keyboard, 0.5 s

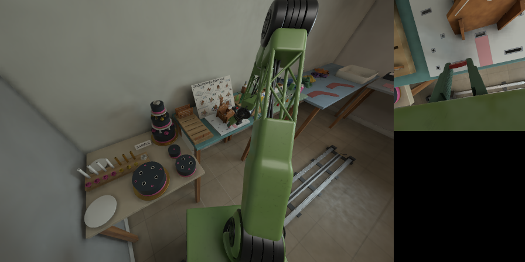R 264 721 774, -21 90 37, 86 -1 50, 31. Base. Camera 1633, 0 71 70, 100 0 0

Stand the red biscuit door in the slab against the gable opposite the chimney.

> d24 r12 w66 k1 x30
